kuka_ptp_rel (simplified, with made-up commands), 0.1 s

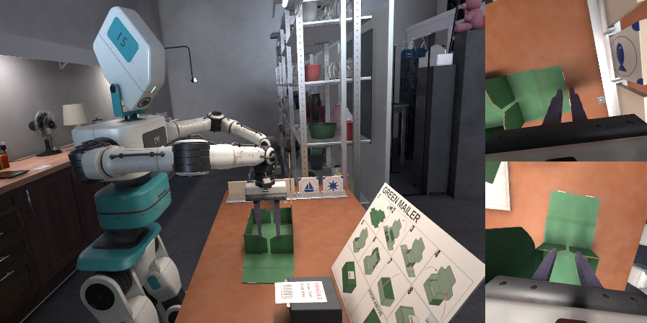R joints 93 17 -104 81 95 -78 -26, 507 -63 83, 1 0 -100, -100 3 -1, 47. L joints 96 49 -115 84 97 -70 26, 513 324 47, 0 -2 -100, 11 99 -2, 18. Torso joints 365. Base. Camera 550 -1011 552, -11 97 -23, 99 10 -8

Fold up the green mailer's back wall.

R: PTP_REL {A1 -0.02, A2 -0.04, A3 0.00, A4 -0.08, A5 0.01, A6 -0.01, A7 -0.04}
R: GRIP(50.2)
L: PTP_REL {A1 -0.85, A2 -0.25, A3 0.13, A4 -2.30, A5 0.51, A6 -0.27, A7 -0.69}
